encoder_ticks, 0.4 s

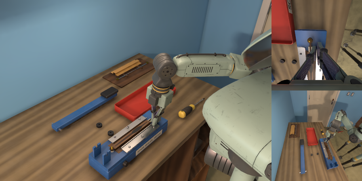R joints 68 105 -69 134 113 -91 -38, 552 23 84, 6 2 -100, -95 -31 -6, 2. Torso joints 606. Base. Camera -90 548 793, 68 -45 -57, -53 -85 4
2823,3245,1265,3576,3331,1007,1613,2,606,0,0,2048

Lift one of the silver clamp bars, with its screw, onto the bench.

2806,3255,1259,3552,3354,988,1607,0,606,0,0,2048
